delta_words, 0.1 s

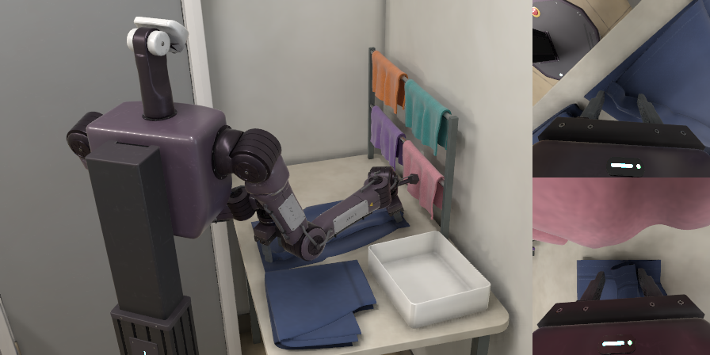R 335 1047 1681, 28 83 48, 24 42 -88, 60. L -44 1045 1492, 6 99 14, 57 -15 81, 60. Base. Camera 1081, -3 47 88, 100 7 0

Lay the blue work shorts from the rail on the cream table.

R near 2 tipaway 0 L near 1 tipaway 0 B500500500
